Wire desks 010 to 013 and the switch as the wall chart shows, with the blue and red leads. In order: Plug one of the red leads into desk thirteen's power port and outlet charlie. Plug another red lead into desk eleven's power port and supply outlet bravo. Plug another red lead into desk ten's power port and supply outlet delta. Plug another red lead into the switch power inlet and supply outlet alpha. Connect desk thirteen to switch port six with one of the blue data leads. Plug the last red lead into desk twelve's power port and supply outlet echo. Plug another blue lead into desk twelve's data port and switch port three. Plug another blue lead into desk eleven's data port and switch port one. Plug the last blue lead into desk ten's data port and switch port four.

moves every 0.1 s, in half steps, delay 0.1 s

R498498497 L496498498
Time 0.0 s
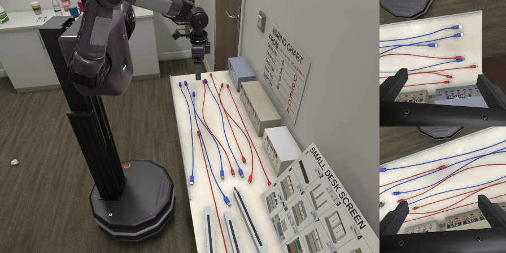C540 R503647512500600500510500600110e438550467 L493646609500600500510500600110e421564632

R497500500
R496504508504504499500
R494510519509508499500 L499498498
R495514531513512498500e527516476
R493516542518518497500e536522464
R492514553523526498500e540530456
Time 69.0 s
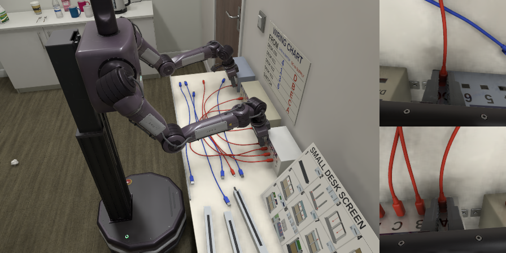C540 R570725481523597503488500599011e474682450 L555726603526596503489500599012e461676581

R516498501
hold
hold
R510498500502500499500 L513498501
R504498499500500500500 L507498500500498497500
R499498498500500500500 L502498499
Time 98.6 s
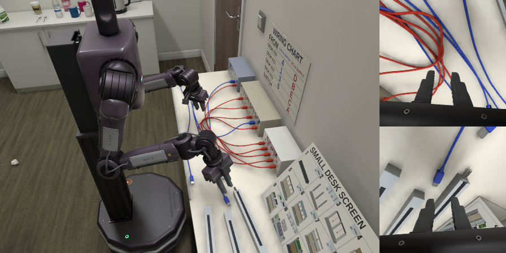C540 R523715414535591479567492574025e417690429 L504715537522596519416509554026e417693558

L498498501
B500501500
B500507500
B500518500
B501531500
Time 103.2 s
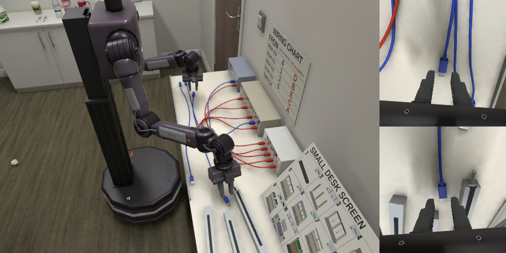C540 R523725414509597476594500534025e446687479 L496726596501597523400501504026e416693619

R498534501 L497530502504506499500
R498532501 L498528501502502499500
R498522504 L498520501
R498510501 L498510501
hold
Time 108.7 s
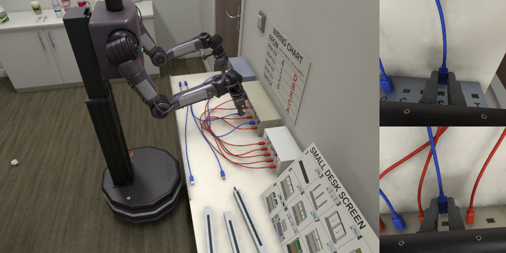C540 R555725537523597503488500599013e457687509 L544725636525597503488500599014e447685625

R503498500 L500498500
R507498503 L506498501
R515498504 L514498502
R521498505 L521498502
R524498502 L524498502
R523498501 L520498503
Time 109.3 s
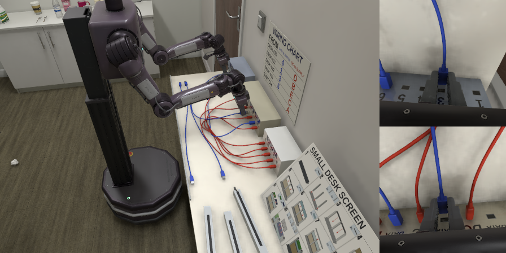C540 R559725538522597503488500599013e461685511 L548725636525597502488500599014e451682628

R516498501 L513496501502498499500
R510498500 L507496500
R506498501
hold
hold
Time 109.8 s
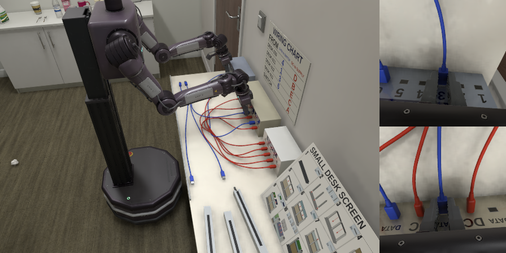C540 R562725538522598502488500599013e464684511 L550725637525597503488500599014e452681629

R508498501 L508496501
R513498501 L511496502
R518498502501500494500 L518496502499500496500
R527498503501500492500 L524498502501500492500
R524498502501500492500 L521496502501500492500
R524498502501500492500 L524496502500498490500e502494520
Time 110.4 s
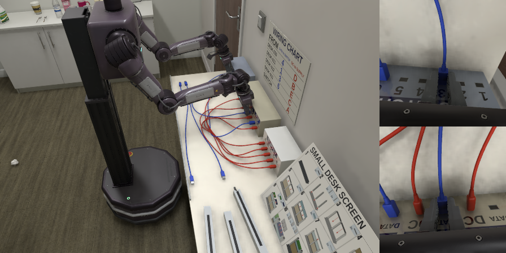C540 R563725538523597503488500599013e465683511 L551725637526597504489499599014e454680631

R524498502501500492500
hold
hold
R516498501502500496500 L516496501500498493500
R508498501502500499500 L508496501499498496500
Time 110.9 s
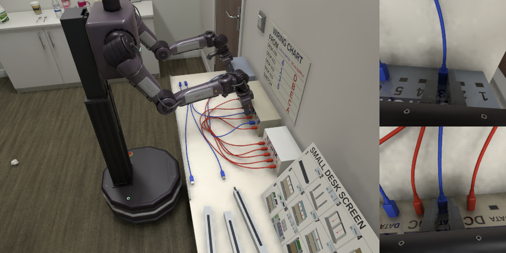C540 R563725538524597503488500599013e465683511 L551725637526597503489500599014e454680631

R503498500500500500500 L500496500499498498500
R497498500500500500500 L494496499500498500500
R496498498500500500500
hold
hold
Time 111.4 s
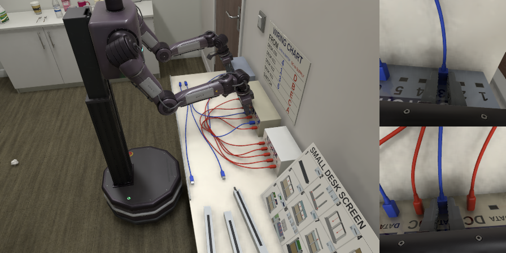C540 R563725538523597503488500599013e464684511 L551725637525597503488500599014e453681630

R500498500 L497496500
R500498500500500500511 L500496500500500500511
hold
R500498500
hold
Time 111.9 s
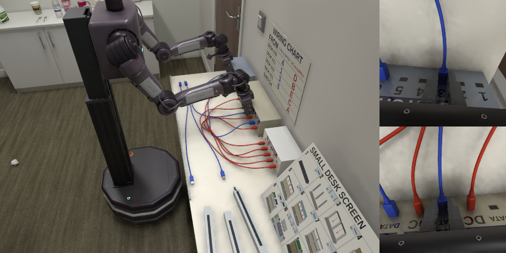C540 R563725538523597503488500599013e464684511 L551725637525597503488500599014e453681630

hold
hold
R496496498 L496498498
R492488499 L492488499
R486478498 L485476496
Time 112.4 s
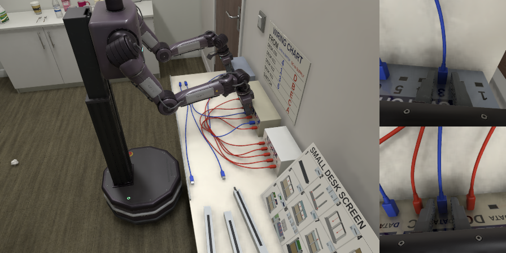C540 R563725538523597503488500599024e464684511 L551724637525597503488500599025e453681629

R478460494500502500500 L475460493
R471450487500504497500 L468452493500496500500
R470462472501512494500 L464464494500488500500
R474482457503522493500 L463484493500478497500
R476494446504530495500 L461496494501470494500
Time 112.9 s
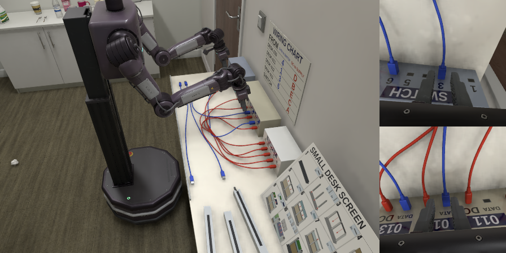C540 R557715534526597502495500600024e458687508 L544715636526597505481500598025e449685619

R474500437502536496500 L455498493501468494500
R472500431502538496500 L453498492499466496500
R472500431502538496500 L453498492498464494500
R472500431500536497500 L453500492498464497500
R472498431500536500500 L454500494497464500500
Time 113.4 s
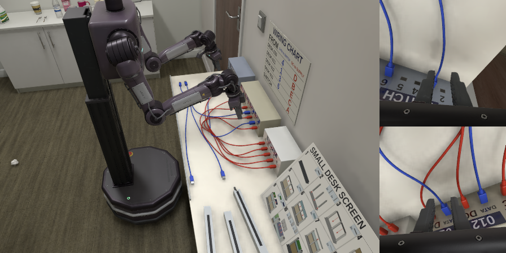C540 R550715516529595495529497596024e449690498 L531715634528595513451502587025e435690618

R474498433501538502500 L455500493498466501500
R474500433501538502500 L453500492498466504500e475506493
R471500432501536502500 L453500492498464504500e479504488
R471498432500536500500 L453500492499464506500e481504491
R471498432500538503500 L453500492497466507500e481504494
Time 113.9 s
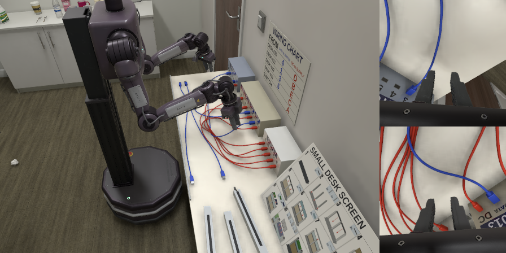C540 R543715497525596486561496579024e443690490 L519715632520596520424502565025e427692616

R472498434501538504500 L453498492499466506500e478502496
R474500433501536504500 L454498494500464503500
R472500434499536506500 L452500495498464501500
R471498432499538506500 L452500495500464500500
R471498432500538503500 L453500492500464500500
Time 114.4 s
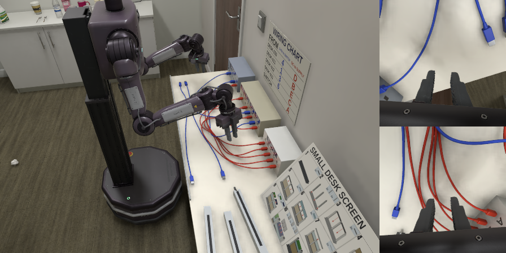C540 R535715478514597479585499553024e441689482 L506715630509597524406500535025e418693616

R472498434500536503500 L453500492500466497500
R472498434498536501500 L454500494498466494500
R472502434499538498500 L452504495498464494500
R472508434500536500500 L452510495498464494500e461498504
R471516437498534501500 L454518494499466498500
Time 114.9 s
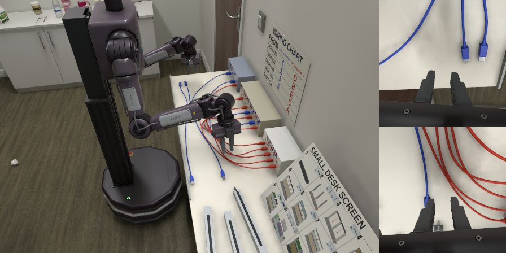C540 R528716459505597475598500519024e439687477 L493716628504597526400504501025e406693618

R475524442497534500500 L458526493498470501500
R481528457497526500500 L469530498498478504500
R487526475500514500500 L480528500499486506500
R495518489500506500500 L490520500500492507500
R499510498 L496510501
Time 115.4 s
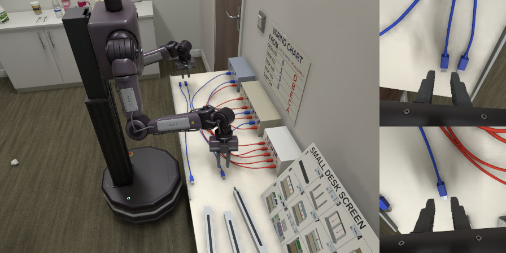C540 R523723446499597475600500496024e438687476 L484723626496597525402502479025e402692620

L498504501
R497500502
hold
hold
hold
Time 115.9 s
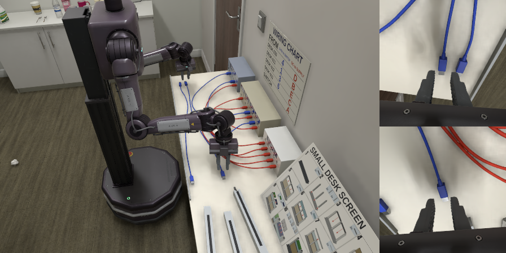C540 R523724446499597474600500496024e437687476 L484724626495597525402500479025e402692620

hold
L500500503
R498496504
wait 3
R498500501500492500500 L498502504500502500500
R499504498500482500500 L498504504
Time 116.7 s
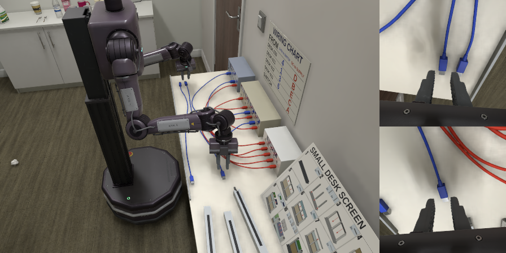C540 R523724447499597474600500497024e437687476 L485724627495597525402500479025e402692620

R497514500500478500500 L498516501
R497524500499480498500 L498528501
R498534501499488498500 L498536501
R498536501 L498538501
R498528501 L498528501
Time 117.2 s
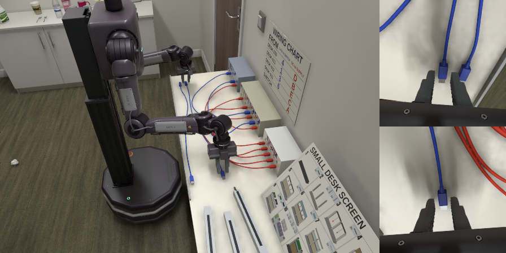C540 R523732446503597474599500512024e435689481 L485732627495597526402500479025e401691624

R500514500500500500500 L498514501
L498506501
hold
hold
R498498501500500500475 L498498501500500500475
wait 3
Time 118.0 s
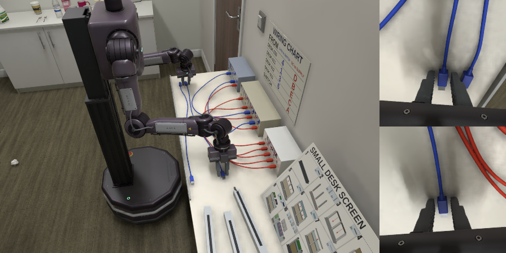C540 R523734446503597474599500512024e435690482 L485734627495597526402500479023e400691625

hold
hold
hold
hold
R497490502 L497490500500502497500
R497478502 L499478498498502494500
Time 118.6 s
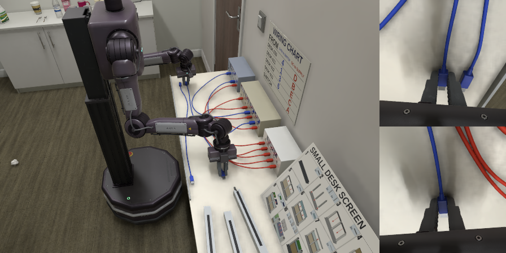C540 R523734446503597474599500512013e435690482 L485734627495597526402500480014e400691625

R494456505 L498458497500500493500
R487436507 L499440496500500493500e502502476
R475430513500496500500 L505432496500504493500e510504470
R466436525500490500500e471500494 L512436499501508494500e518506474
R464458546500482500500e460504507 L523458508502520499500
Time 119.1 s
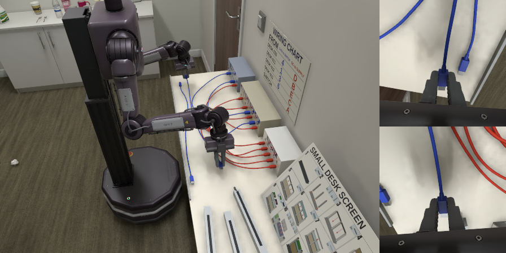C540 R518718449505597474599500516013e431688478 L486718626503597525402508483014e401692619

R468480565499474498500e454504511 L533480515502528503500
R478492575498468497500e454502511 L540492521502532506500
R485496578499466496500e461500511 L542498521502536506500
R489498580500466497500e468500511 L542500521502536506500
R489500580499466498500 L541500522502536506500
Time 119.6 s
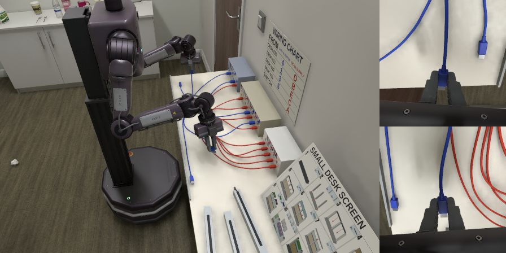C540 R513715470515596476590497544013e419689481 L497715631506597525401502515014e412693617

R489500580500466500500 L541498522501536504500
R489498580502466499500 L542498521501536502500
R489498580502466499500 L542498521500536497500
R489498580500466500500 L541498522500536497500
R488500578500466500500 L541498519501536494500
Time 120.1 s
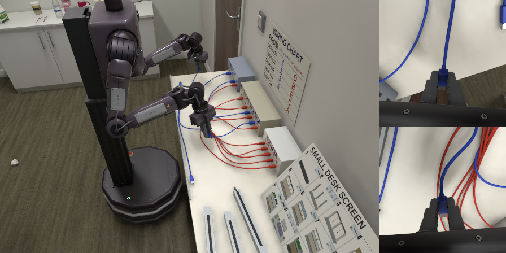C540 R510715492522596482570497571013e414688480 L510715637513597523412500548014e422693617

R490500579500464500500 L544498520503536493500
R491498580502466499500 L542498521504536492500
R497498581502466499500 L541498522503536493500
R514500584500466497500 L541498522502536496500
R534500584502466496500 L542498521503534498500
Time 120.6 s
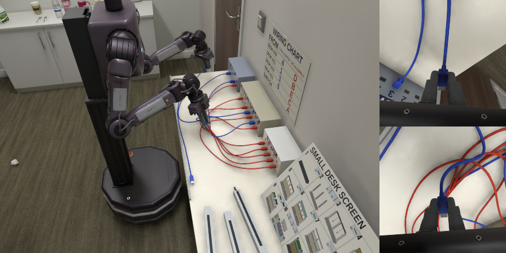C540 R510715514528595490543497590013e418688479 L522715643526595518435503576014e429692619

R551498584502466496500 L543498518503534500500
R561498587501466494500 L541498519502536503500
R565498586501466494500 L540500521502536506500
R565498586500466497500 L540502521502534506500
R565498586498466501500 L538510519499534506500
